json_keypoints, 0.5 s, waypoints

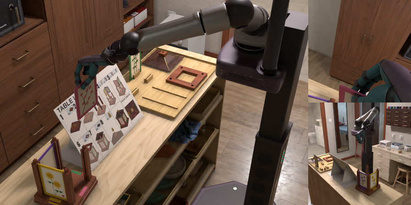R 474 560 1291, 19 38 -91, 98 -1 20, 0, tips 16 40 125, 24 55 125, 7 54 125, -10 43 56, -22 41 51. Base. Camera -349 1528 2148, 39 -70 -60, -87 -49 0
{"arm": {"points": [450.6, 514.3, 1400.0, 463.9, 559.6, 1289.2, 483.5, 559.4, 1293.3], "thumb": [15.6, 40.5, 124.6], "index": [23.6, 55.2, 125.3], "middle": [7.0, 53.5, 125.1], "ring": [-10.1, 43.4, 55.6], "little": [-21.9, 41.5, 50.8]}, "base": [0.0, 0.0, 0.000]}

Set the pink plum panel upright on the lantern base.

{"arm": {"points": [443.5, 638.6, 1333.9, 430.4, 694.2, 1227.9, 450.2, 696.6, 1228.6], "thumb": [16.7, 58.2, 117.7], "index": [21.6, 46.5, 121.4], "middle": [5.8, 45.1, 120.7], "ring": [-10.3, 43.3, 55.7], "little": [-21.3, 41.0, 51.7]}, "base": [0.0, 0.1, 0.000]}
